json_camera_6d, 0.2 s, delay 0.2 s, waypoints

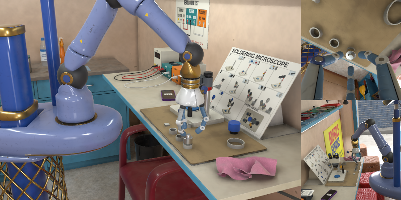R 128 97 1053, 0 95 32, 35 30 -89, 44, tips 0 -30 147, 26 15 146, -26 15 147. Base. Camera 507, -1 -95 -32
{"arm": {"position": [0.128, 0.097, 1.053], "rotation": [0.936, -0.117, 0.333, 0.353, 0.301, -0.886], "gripper": 0.044, "thumb": [0.000, -0.030, 0.147], "index": [0.026, 0.015, 0.146], "middle": [-0.026, 0.015, 0.147]}, "base": [0.000, 0.000, 0.000]}

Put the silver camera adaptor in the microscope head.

{"arm": {"position": [0.128, 0.096, 1.053], "rotation": [0.936, -0.118, 0.333, 0.353, 0.300, -0.886], "gripper": 0.044, "thumb": [0.000, -0.029, 0.147], "index": [0.025, 0.014, 0.146], "middle": [-0.025, 0.014, 0.147]}, "base": [0.000, -0.001, 0.000]}
